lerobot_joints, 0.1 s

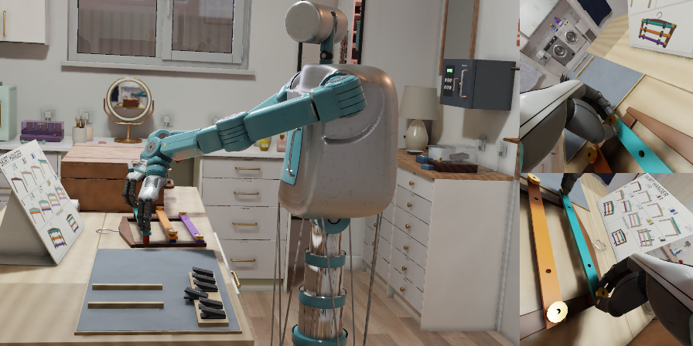R joints 46 36 -43 71 67 -56 -28, 565 -245 60, 0 0 -100, 73 68 0, 16, tips 16 33 123, 24 63 125, 6 65 124. L joints 71 -12 -91 34 46 -98 130, 539 72 62, 0 0 -100, -17 -98 0, 17, tips 15 -32 123, 24 -64 124, 6 -65 125. Torso joints 410. Base. Camera 559 2048 530, -16 -97 -15, -99 16 5
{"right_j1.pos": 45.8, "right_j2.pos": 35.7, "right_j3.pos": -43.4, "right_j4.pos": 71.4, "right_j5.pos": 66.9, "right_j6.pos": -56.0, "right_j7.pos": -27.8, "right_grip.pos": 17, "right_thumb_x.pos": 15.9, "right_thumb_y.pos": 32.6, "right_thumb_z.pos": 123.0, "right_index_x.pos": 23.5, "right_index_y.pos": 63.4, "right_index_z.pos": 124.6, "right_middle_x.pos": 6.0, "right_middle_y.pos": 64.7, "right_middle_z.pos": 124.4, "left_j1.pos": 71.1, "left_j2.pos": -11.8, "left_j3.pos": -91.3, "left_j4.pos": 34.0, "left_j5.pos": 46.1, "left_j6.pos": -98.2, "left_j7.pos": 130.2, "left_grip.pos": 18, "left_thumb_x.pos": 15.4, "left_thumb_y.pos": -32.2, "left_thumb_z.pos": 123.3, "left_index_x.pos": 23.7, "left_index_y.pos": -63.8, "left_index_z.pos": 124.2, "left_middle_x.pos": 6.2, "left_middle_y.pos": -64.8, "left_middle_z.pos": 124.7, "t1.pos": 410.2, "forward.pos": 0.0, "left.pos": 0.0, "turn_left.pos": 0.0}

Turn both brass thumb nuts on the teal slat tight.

{"right_j1.pos": 45.8, "right_j2.pos": 35.7, "right_j3.pos": -43.3, "right_j4.pos": 71.6, "right_j5.pos": 66.3, "right_j6.pos": -55.8, "right_j7.pos": -26.7, "right_grip.pos": 1, "right_thumb_x.pos": 17.0, "right_thumb_y.pos": 46.3, "right_thumb_z.pos": 119.0, "right_index_x.pos": 22.4, "right_index_y.pos": 57.2, "right_index_z.pos": 123.2, "right_middle_x.pos": 6.1, "right_middle_y.pos": 56.8, "right_middle_z.pos": 121.4, "left_j1.pos": 71.1, "left_j2.pos": -11.3, "left_j3.pos": -91.5, "left_j4.pos": 35.1, "left_j5.pos": 45.8, "left_j6.pos": -98.2, "left_j7.pos": 130.1, "left_grip.pos": 2, "left_thumb_x.pos": 16.6, "left_thumb_y.pos": -44.4, "left_thumb_z.pos": 119.4, "left_index_x.pos": 22.7, "left_index_y.pos": -58.0, "left_index_z.pos": 123.3, "left_middle_x.pos": 6.1, "left_middle_y.pos": -56.9, "left_middle_z.pos": 121.8, "t1.pos": 410.3, "forward.pos": 0.1, "left.pos": 0.0, "turn_left.pos": 0.0}
